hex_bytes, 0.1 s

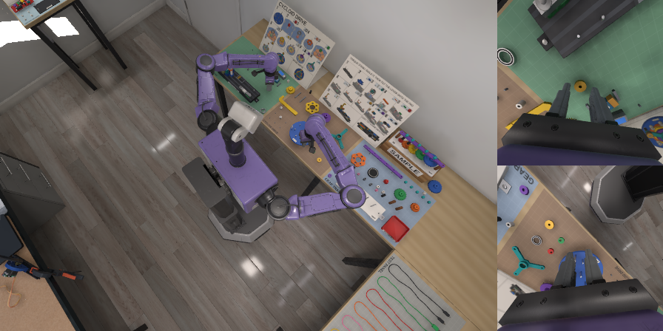R 247 1236 518, 0 100 0, -99 0 -15, 21. L 73 1329 927, 0 100 0, 4 0 100, 37. Base. Camera 1374, -3 95 31, 100 4 0

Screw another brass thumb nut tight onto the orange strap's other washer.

800800800800800800C6F7FC8018028008008009A1800800800
